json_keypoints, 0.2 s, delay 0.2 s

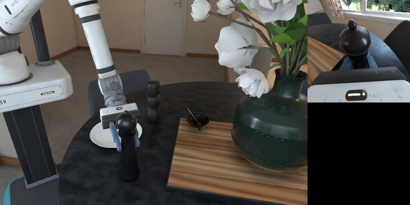R 600 255 901, 87 -16 -46, -18 -98 -1, 42. Camera 1078 50 1295, -76 46 -46, 52 86 0
{"arm": {"points": [495.8, 274.2, 957.0, 606.0, 286.0, 901.6, 594.9, 225.0, 901.3]}}

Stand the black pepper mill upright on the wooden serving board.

{"arm": {"points": [496.0, 273.9, 985.2, 605.4, 280.6, 929.7, 596.0, 229.1, 929.7]}}
